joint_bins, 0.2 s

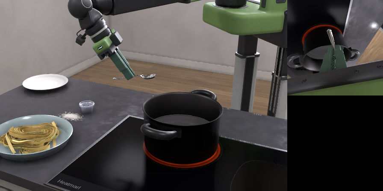R joints -30 357 27 -111 65, 677 485 212, -52 19 -83, -48 -87 10, 6. Torso joints 831. Camera 982 1586 624, -28 -88 -39, -95 31 0

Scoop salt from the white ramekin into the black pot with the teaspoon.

115 123 111 137 124 0 128
